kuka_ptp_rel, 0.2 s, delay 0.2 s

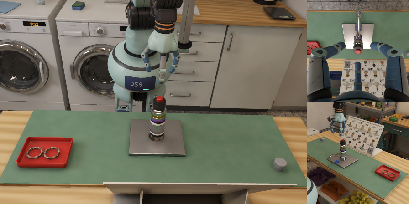R joints -10 3 110 -2 60 -49, 391 64 275, 0 -1 -100, 50 87 -1, 70, tips 0 -43 147, 37 21 147, -37 21 147. Torso joints 280. Base. Camera 1175 -7 764, -79 5 -62, 3 100 5

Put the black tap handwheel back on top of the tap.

PTP_REL {A1 -0.17, A2 -0.95, A3 1.44, A4 -0.03, A5 -0.50, A6 0.21}
GRIP(70.3)
